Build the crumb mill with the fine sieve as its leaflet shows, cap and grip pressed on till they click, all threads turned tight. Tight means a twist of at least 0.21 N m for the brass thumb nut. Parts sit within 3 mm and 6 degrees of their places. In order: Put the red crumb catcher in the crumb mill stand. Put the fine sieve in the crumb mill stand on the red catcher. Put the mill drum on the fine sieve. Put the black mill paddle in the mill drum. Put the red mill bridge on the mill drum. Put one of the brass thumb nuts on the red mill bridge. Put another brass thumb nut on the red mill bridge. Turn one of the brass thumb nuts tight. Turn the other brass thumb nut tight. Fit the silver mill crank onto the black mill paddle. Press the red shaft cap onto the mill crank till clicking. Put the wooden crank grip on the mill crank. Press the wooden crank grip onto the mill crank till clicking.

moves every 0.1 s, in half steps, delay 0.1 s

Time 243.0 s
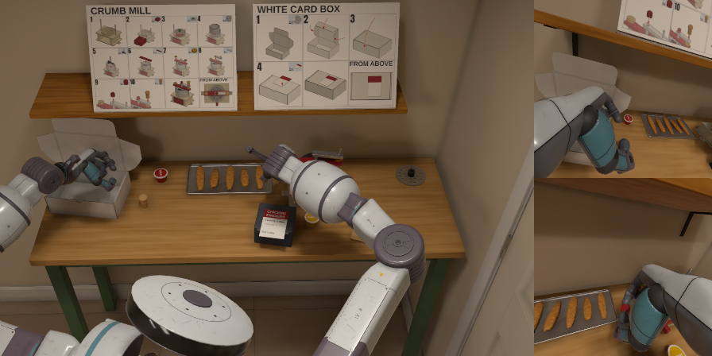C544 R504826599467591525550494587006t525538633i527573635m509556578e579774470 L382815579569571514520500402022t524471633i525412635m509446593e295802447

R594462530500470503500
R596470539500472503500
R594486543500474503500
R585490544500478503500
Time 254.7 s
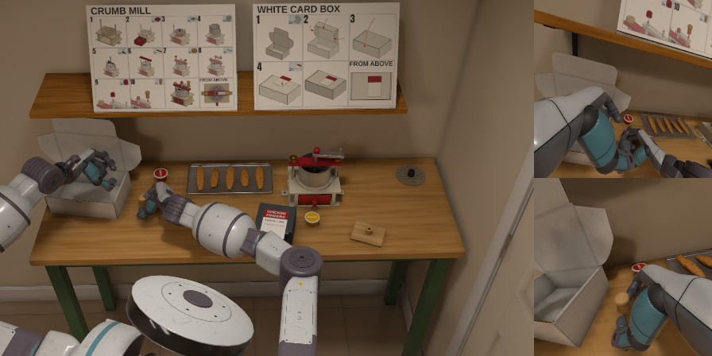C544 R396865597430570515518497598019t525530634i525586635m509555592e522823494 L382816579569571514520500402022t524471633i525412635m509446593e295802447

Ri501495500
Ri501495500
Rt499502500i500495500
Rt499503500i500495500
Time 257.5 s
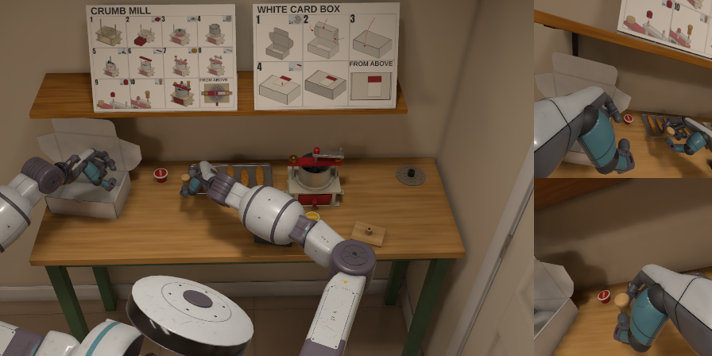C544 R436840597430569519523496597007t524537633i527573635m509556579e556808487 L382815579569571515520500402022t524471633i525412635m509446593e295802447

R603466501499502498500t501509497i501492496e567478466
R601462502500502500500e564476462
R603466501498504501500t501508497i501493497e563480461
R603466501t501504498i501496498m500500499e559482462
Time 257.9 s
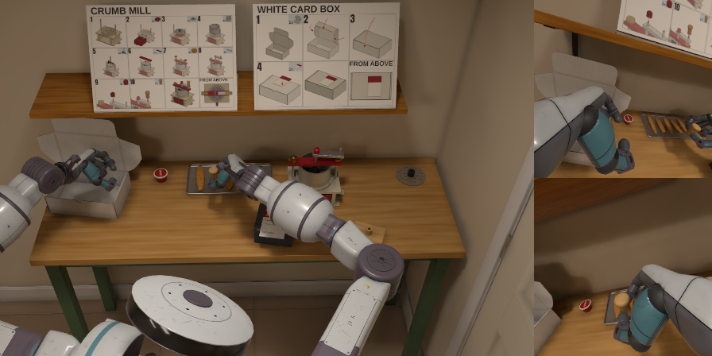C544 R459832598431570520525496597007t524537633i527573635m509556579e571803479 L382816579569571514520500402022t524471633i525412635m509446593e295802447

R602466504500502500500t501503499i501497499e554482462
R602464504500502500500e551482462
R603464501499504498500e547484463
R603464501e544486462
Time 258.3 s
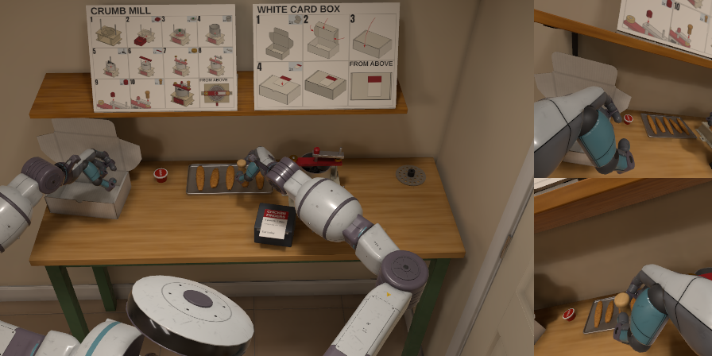C544 R481825598431569522527496596008t525537633i527574635m509556578e584800471 L382816579569571514520500402022t524471633i525412635m509446593e295803447

R601464502500502500500e541488462
R601468502500504500500e538492464
R602466504500504500500e535490464
R602468504
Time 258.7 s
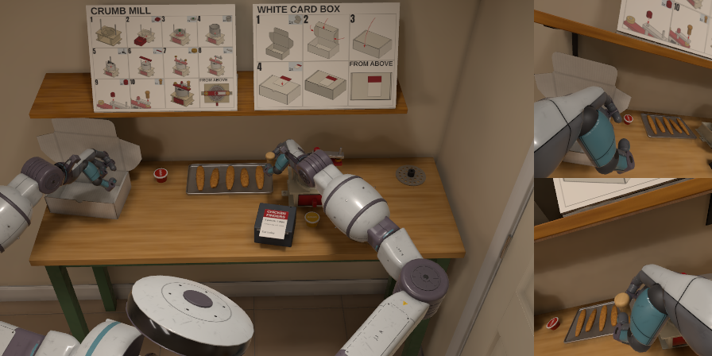C544 R504817598432569524530496595008t525537633i527574635m509556578e593797463 L382816579569571514520500402022t524471633i525412635m509446593e295802447

R604470506500502500500
R604476510500504500500
R604478513500504500500e519498479
R605484517e512498486
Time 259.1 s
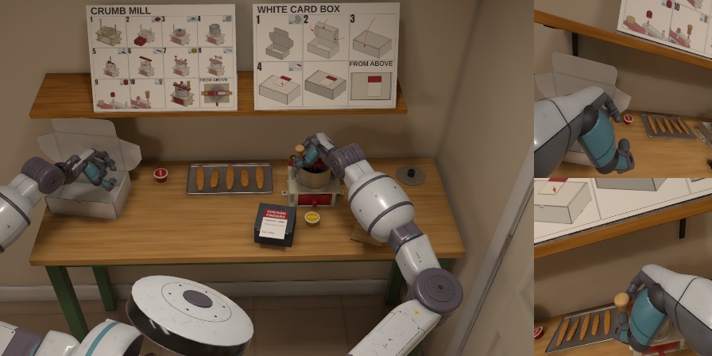C544 R527810600433569526532496595008t525537633i527574635m509556578e599797456 L382816579569571514521500402022t524471633i525412635m509446593e295802447

R603490526500502500500e504506495
R603496531500504500500e496508505
R598504535t500505498i500495498e487512517
R582504534i500496498e483510520
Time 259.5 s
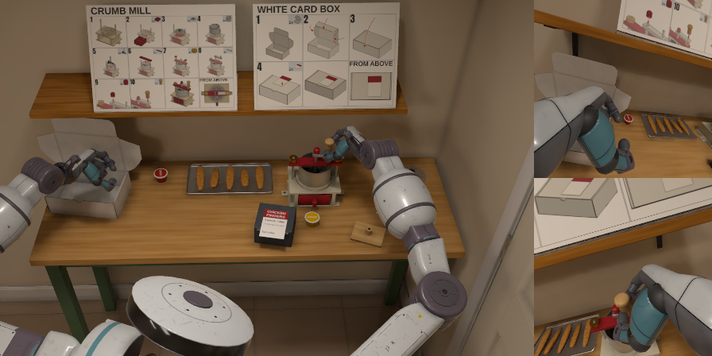C544 R550808605433569527534496594008t525537633i527574635m509556578e600798455 L382816579569571514521500402022t524471633i525412635m509446593e295803447

R560508528500502500500i500495498e483506520
R537506517t500507498i501494498
Ri501493497
Ri501494498
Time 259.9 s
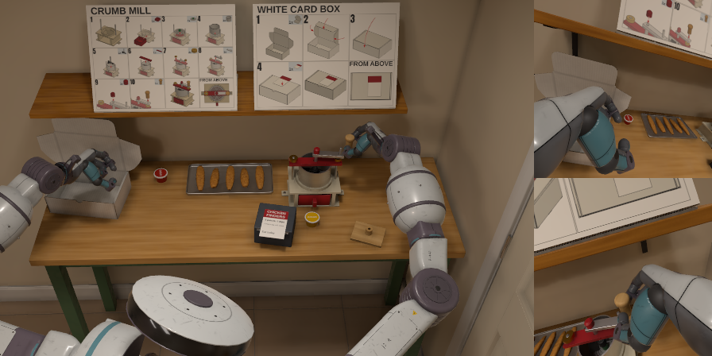C544 R564809610433569527534497594007t525537633i527574635m509556578e596800459 L382816579569571514521500402022t524471633i525412635m509446593e295802447

R500500500t501503499i501497499
hold
hold
hold
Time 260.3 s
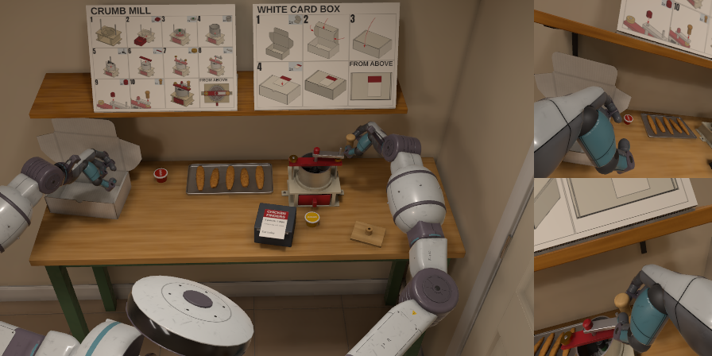C544 R564809610433569527535496594008t525537633i527574635m509556578e596800459 L382816579569571514520500402022t524471633i525412635m509446593e295802447

hold
hold
R488502504498500501500
R477504509496500505500
R472506513498500507500
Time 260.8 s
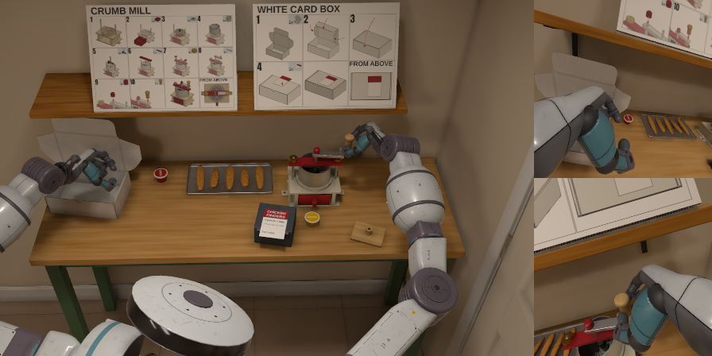C544 R562809611433569527535497594008t525537633i527574635m509556578e596800460 L382815579569571514520500402022t524471633i525412635m509446593e295802447

R475506513498500507500
R483504507
hold
hold
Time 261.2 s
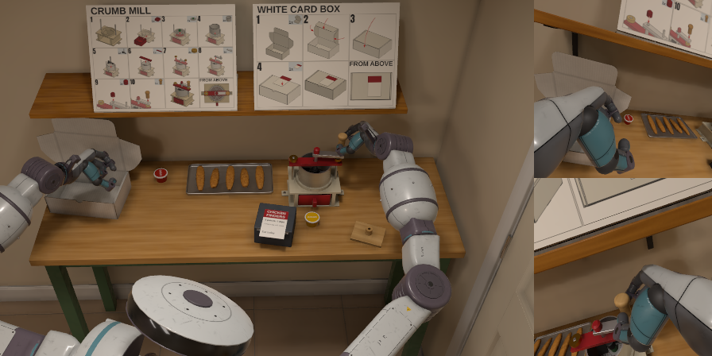C544 R558811613430567526535500594008t525537633i527574635m509556578e593801463 L382816579569571514521500402022t524471633i525412635m509446593e295802447

hold
hold
R500502500
R502504499
R502506499
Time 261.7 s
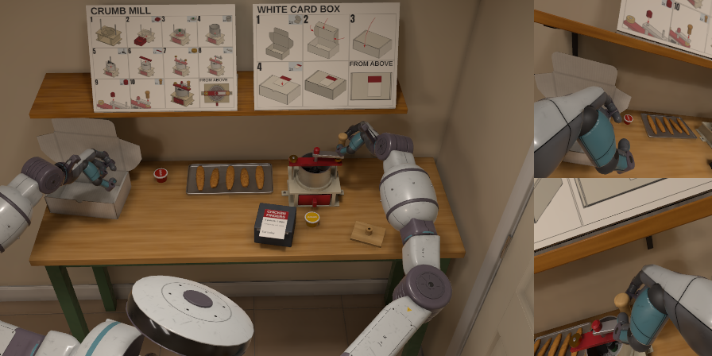C544 R558811613430567526535500594008t525537633i527574635m509556578e593801462 L382816579569571514520500402022t524471633i525412635m509446593e295802447

hold
R500504500
hold
R500504500
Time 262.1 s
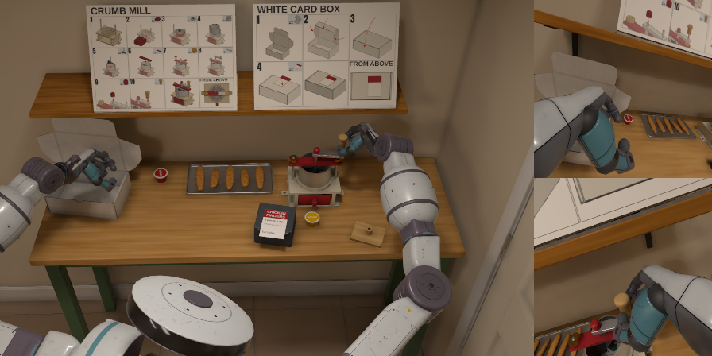C544 R558811613430567526535500594008t525537633i527574635m509556578e594802462 L382816579569571514520500402022t524471633i525412635m509446593e295802447

hold
R500504500
hold
R500504500
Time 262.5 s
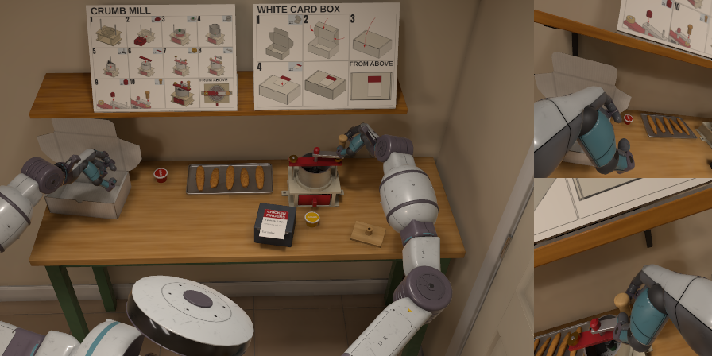C544 R558812613430567526535500594008t525537633i527574635m509556578e594802462 L382816579569571514520500402022t524471633i525412635m509446593e295802447

R500504500
R500506500
R500506500
R500508500
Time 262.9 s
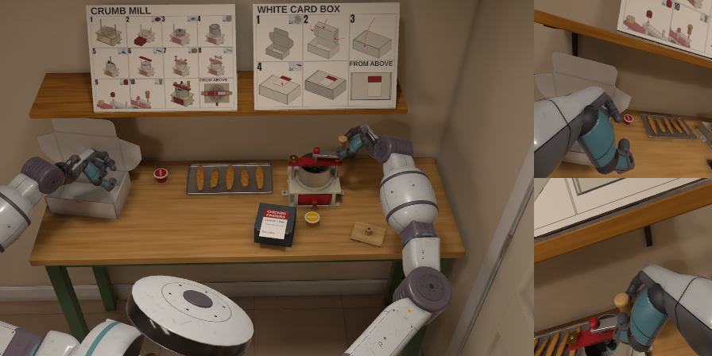C544 R558813613430567526535500594008t525537633i527574635m509556578e594803462 L382816579569571514520500402022t524471633i525412635m509446593e295802447

R500508500
R500510500
R498510501
R498510501
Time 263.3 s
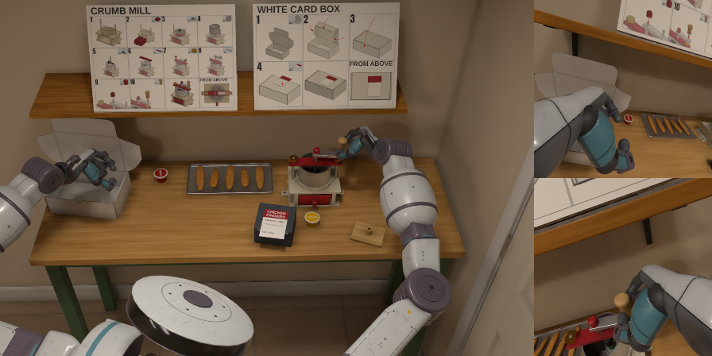C544 R558815613430567526535500594008t525537633i527574635m509556578e594804462 L382816579569571514520500402022t524471633i525412635m509446593e295802447

R500496500
hold
hold
hold
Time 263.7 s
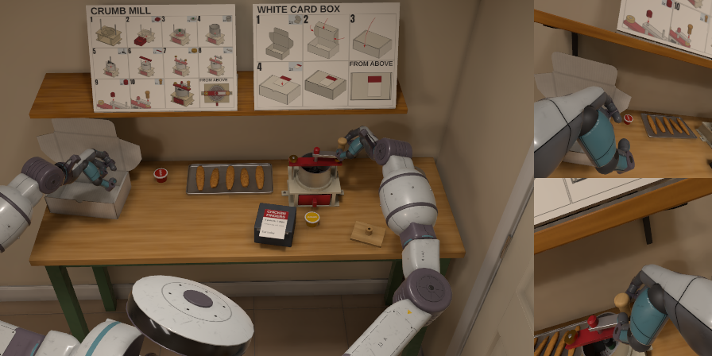C544 R558815613430567526535500594008t525537633i527574635m509556578e594804462 L382816579569571514520500402022t524471633i525412635m509446593e295802447

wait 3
R500502500
R498504501
R498506501
R500508500
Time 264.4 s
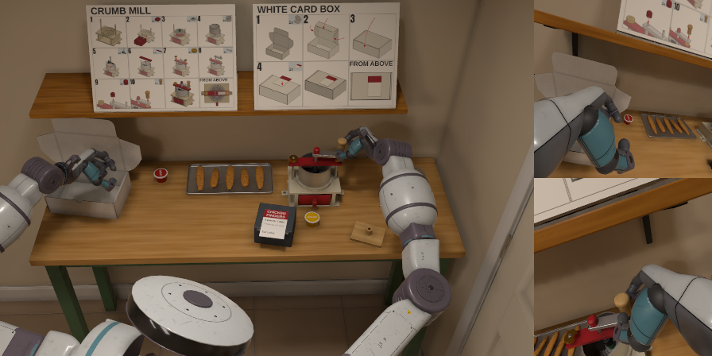C544 R558816613430567526535500594008t525537633i527574635m509556578e594804462 L382816579569571514520500402022t524471633i525412635m509446593e295802447

R500508500
R500506500
hold
hold
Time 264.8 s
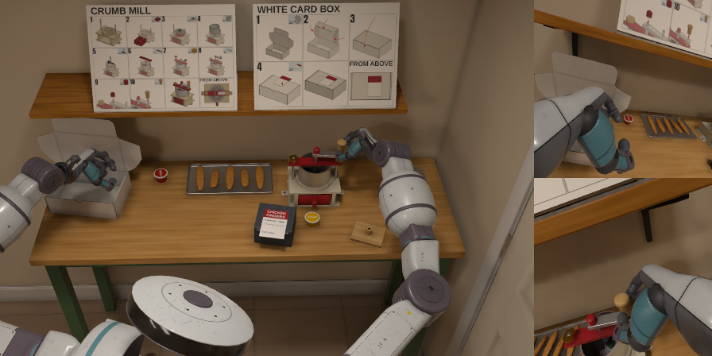C544 R558817613430567526535500594008t525537633i527574635m509556578e594805462 L382816579569571514520500402022t524471633i525412635m509446593e295802447

hold
Rt500502499i500498499
Rt499500500i500499500
Rt500499500i500501500
hold
Rt500499500i500501500
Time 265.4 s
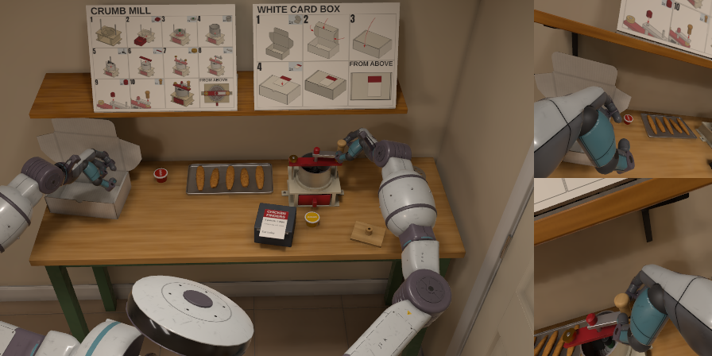C544 R558817613430567526535500594009t525536634i527575636m509556578e594805462 L382816579569571514520500402022t524471633i525412635m509446593e295802447

Rt500498500i500501500
Rt500494500i499506500m500500501
Rt500492501i499511500m500499507
Rt500491501i498512500m500499510
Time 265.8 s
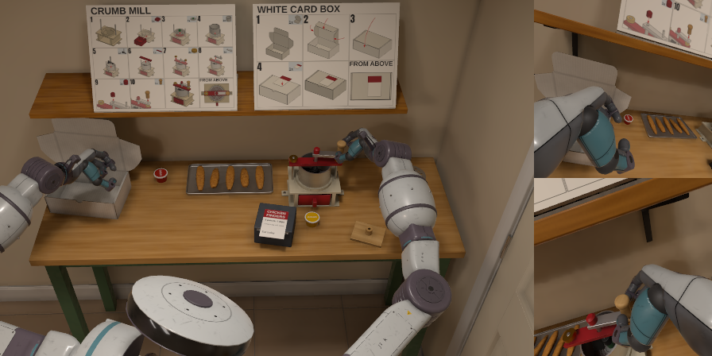C544 R558817613430567526535500594015t525532634i527578636m509555579e594805462 L382816579569571514520500402022t524471633i525412635m509446593e295802447

Rt500496500m500499511
Rt499500499m500500507
Rm500500505
hold
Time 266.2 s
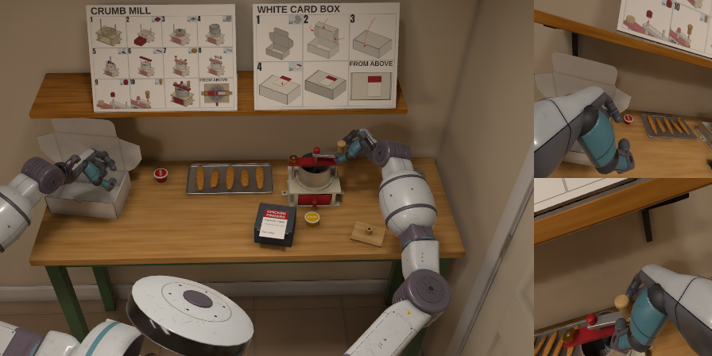C544 R558817613430567526535500594025t524526634i525589636m509554590e594805462 L382816579569571514520500402022t524471633i525412635m509446593e295802447

hold
R491500492
R485502484
R489500478
R495500476
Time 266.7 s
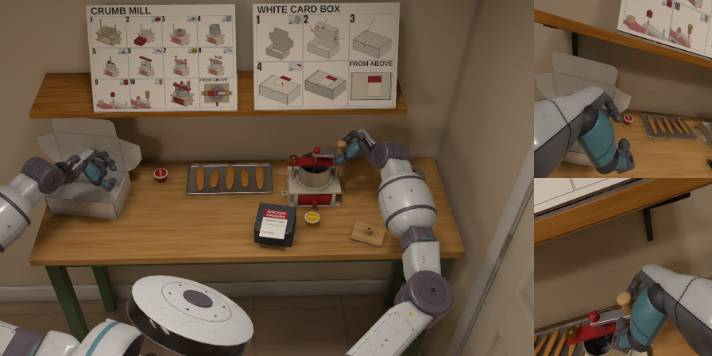C544 R556817612430567526535500594024t524527633i525589636m509554592e595805460 L382816579569571514520500402022t524471633i525412635m509446593e295802447

R501500474
R501500474
R501500474
R497500475e519494479
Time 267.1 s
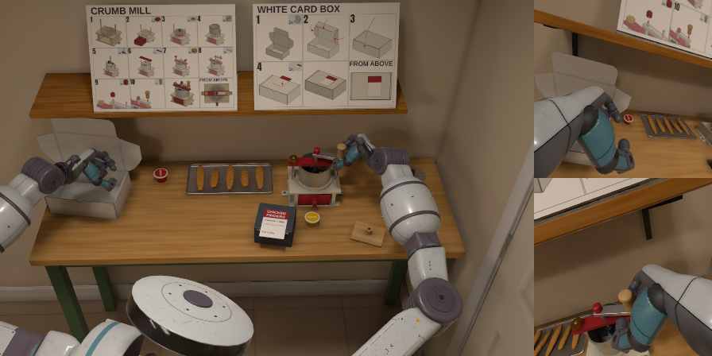C544 R556817606430567526535500594024t524527633i525589636m509554592e600806456 L382816579569571514520500402022t524471633i525412635m509446593e295802447

R497500475
R496498478
R498500487
hold
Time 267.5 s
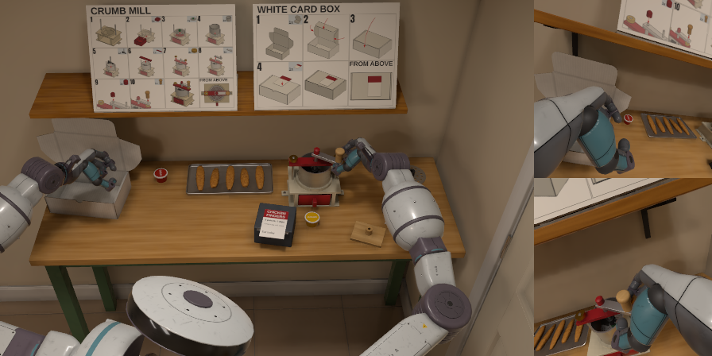C544 R555817601430567526535500594024t524527633i525589636m509554592e604805451 L382816579569571514520500402022t524471633i525412635m509446593e295803447

hold
hold
R513498500
R527494500
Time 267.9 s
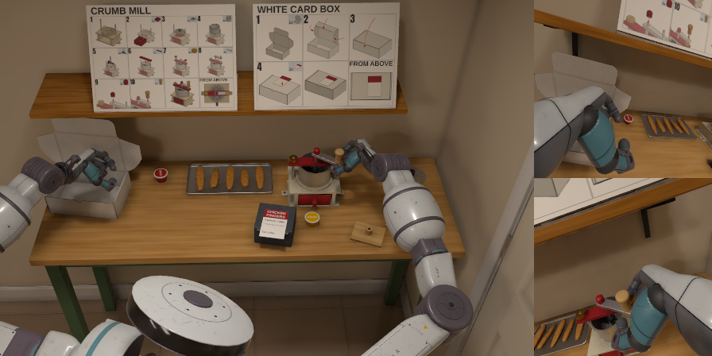C544 R555817600430567526535500594024t524527633i525589636m509554592e604805450 L382816579569571514521500402022t524471633i525412635m509446593e295803447

R534494499
R530496500
R517498500
hold
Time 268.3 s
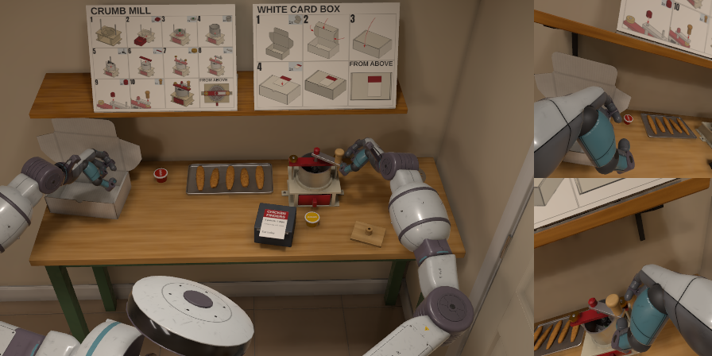C544 R561816600430567526535500594024t524527633i525589636m509554592e604806450 L382816579569571514520500402022t524471633i525412635m509446593e295803447

R500500500
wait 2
Rt501498504i499504506
Rt501488515i497517516
Rt502472519i497531517
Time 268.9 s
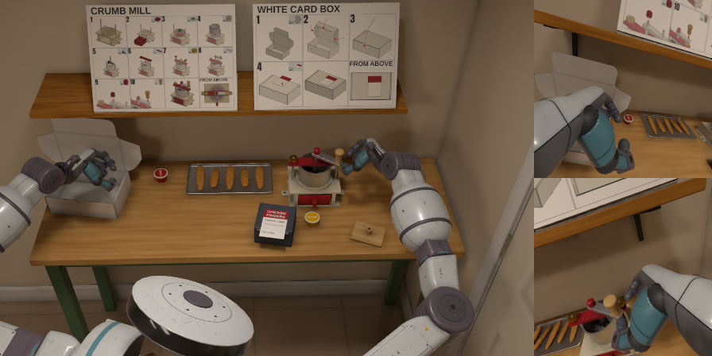C544 R562816600430567526535500594025t524527634i525590637m509554592e605806450 L382816579569571514520500402022t524471633i525412635m509446593e295803447

Rt500467515i498531511
Rt499471505i500523502
Rt496484499
hold
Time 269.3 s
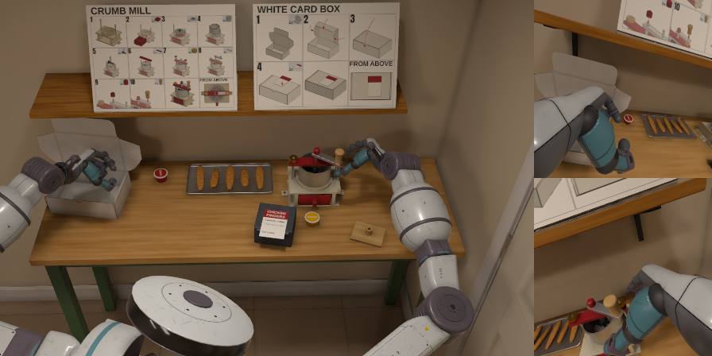C544 R562816600430567526535500594077t525493654i521626654m509554592e605806450 L382816579569571514520500402022t524471633i525412635m509446593e295803447

hold
R502500499496504505500t499502501i500498501
R505500496493510510500t500506501i500495501
R508498494486514515500t500510501i500492501
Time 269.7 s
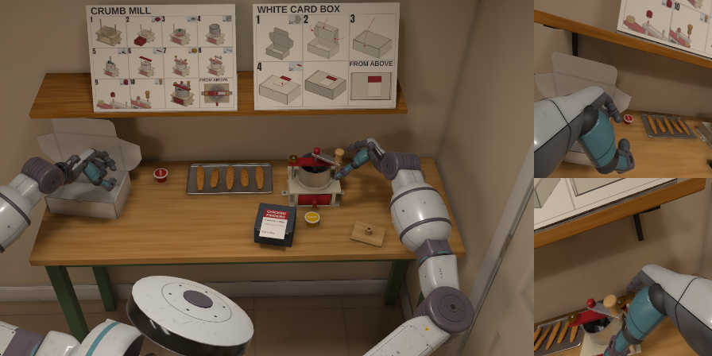C544 R562816600430566526536502593084t522487652i522628653m509554592e605806450 L382816579569571514520500402022t524471633i525412635m509446593e295803447

R510498493483518520500t500512501i500490501
R508500491482520523500t500511500i500490500e507488490
R508502491482520523500i499490500e507488490
R508500491482520523500i500489500e507488490
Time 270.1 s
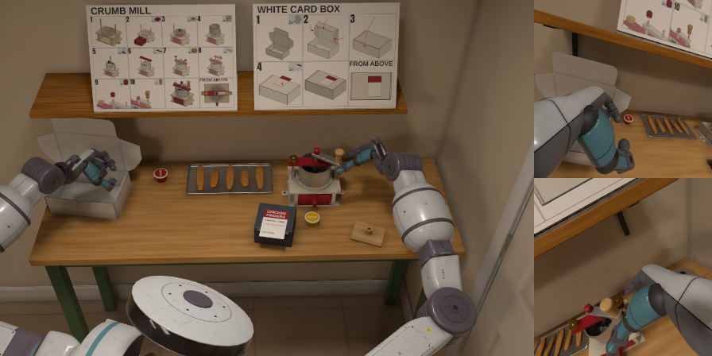C544 R563816599424558528546518587066t522499655i522616655m509554592e606804448 L382816579569571514520500402022t524471633i525412635m509446593e295802447

R506502491481520524500t499500498i499495500
R506500491481520524500t500504500i500496500
R506500491482520523500t500506500i500497500
R506500491482520523500t500505500
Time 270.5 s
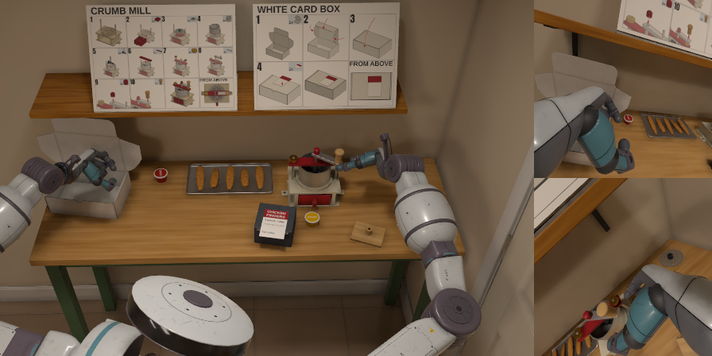C544 R565815597418547533553539575057t521503653i521607655m509554592e607802446 L382816579569571514520500402022t524471633i525412635m509446593e295802447

R506500491481520524500t500504500
R506502491481520524500t500501500
R506502491482520523500t500505500i500495500m500500499
R504502489482518523500t500501500i500500499m500500501
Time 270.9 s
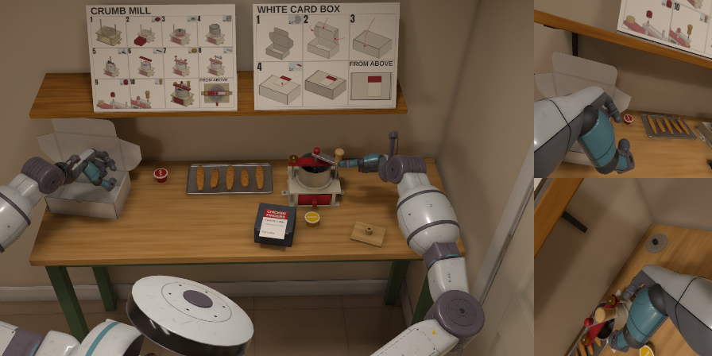C544 R566815595416537540554559560050t522509653i522604655m509554592e609802444 L382816579569571514520500402022t524471633i525412635m509446593e295802447

R503500490482518523500t500502500i500499500e504494492
R503500490483520525500i500503500e507490490
R504500489483520525500
R504502489482520526500
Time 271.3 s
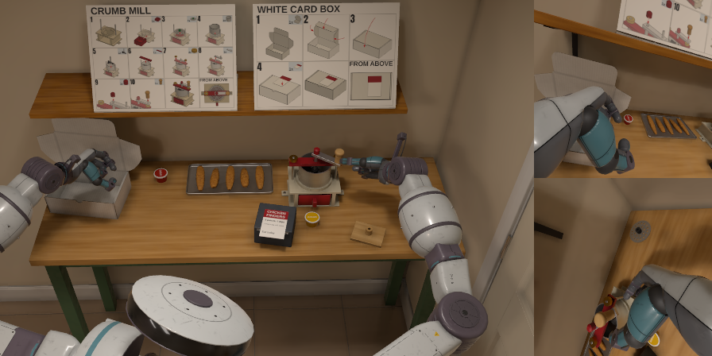C544 R567815594417527548550575544047t522511653i522603655m509554593e610801442 L382816579569571514520500402022t524471633i525412635m509446593e295802447

R503498490482518526500
R503502490483518525500
R503500490483520525500
R503500490483520525500
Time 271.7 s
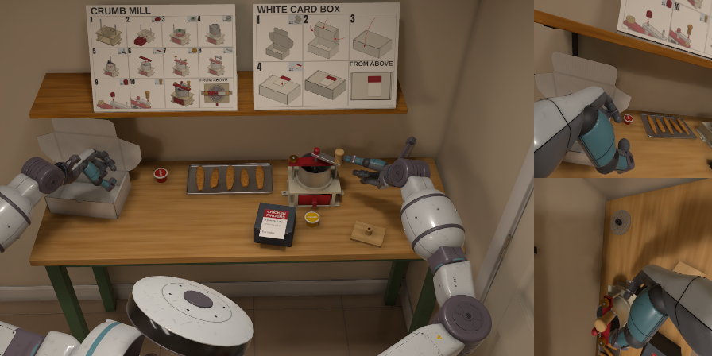C544 R568814592420517558538588526048t522511653i522604655m509554593e611801440 L382816579569571514520500402022t524471633i525412635m509446593e295803447

R503500490483518525500
R501502492483518525500
R498500494483518525500
R494500499483518525500e501492494
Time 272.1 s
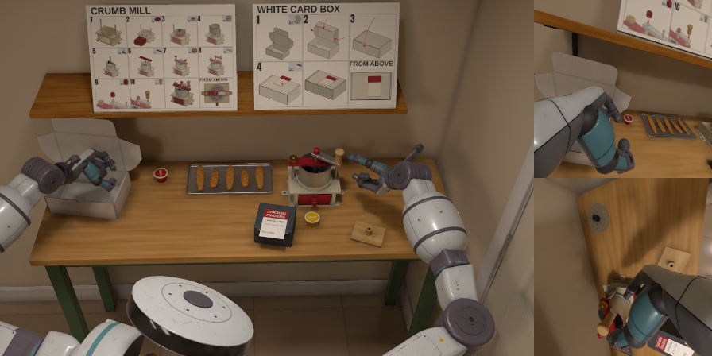C544 R568814590427510568523597510048t522511653i522604655m509554593e613801438 L382816579569571514520500402022t524471633i525412635m509446593e295803447

R491500504485518524500
R484500512489514518500
R481502519491508512500
R488502514496504505500
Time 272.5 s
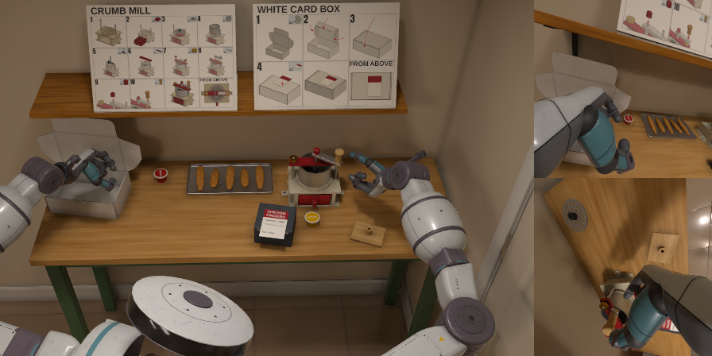C544 R567814591435506576506600498048t522511653i522604655m509554593e612800439 L382816579569571514520500402022t524471633i525412635m509446593e295803447

R496500505
hold
hold
hold
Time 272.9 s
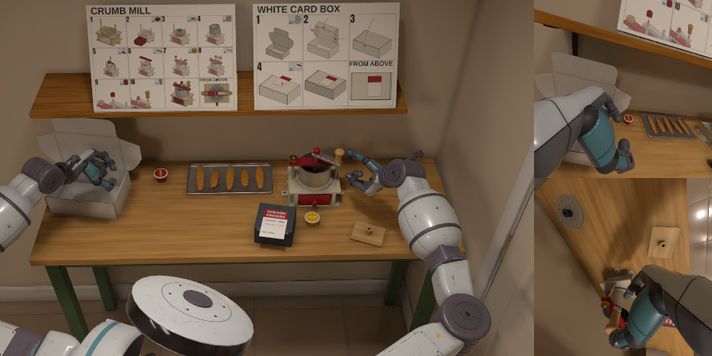C544 R565814593436506577504600496048t522511653i522604655m509554593e611800440 L382816579569571514520500402022t524471633i525412635m509446593e295803447

hold
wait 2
R486498511
R472498523498500501500
R470500530
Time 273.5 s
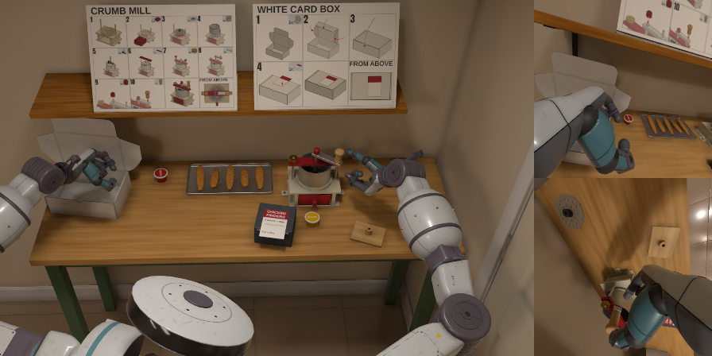C544 R564814594436505577504600496048t522511653i522604655m509554593e610800441 L382815579569571514520500402022t524471633i525412635m509446593e295803447

R477500527
R481500521
R486500518
R488502511
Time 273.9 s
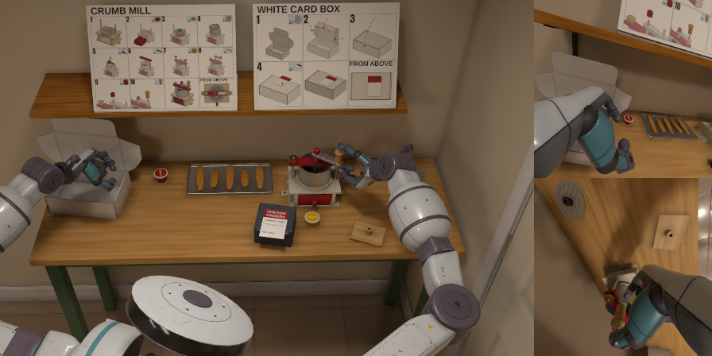C544 R559814600436506577503600495048t522511653i522604655m509554593e606800447 L382816579569571514521500402022t524471633i525412635m509446593e295803447

hold
hold
hold
hold
Rt500502500i500498500
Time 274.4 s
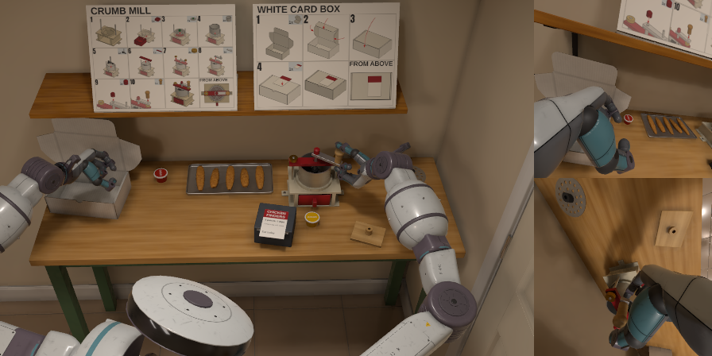C544 R557814601436506577503600495048t522511653i522604655m509554593e605800449 L382816579569571514520500402022t524471633i525412635m509446593e295803447

Rt500505500i500495500
hold
Rt500505500i500495500
Rt500504500i500495500
Rt500504500i500495500
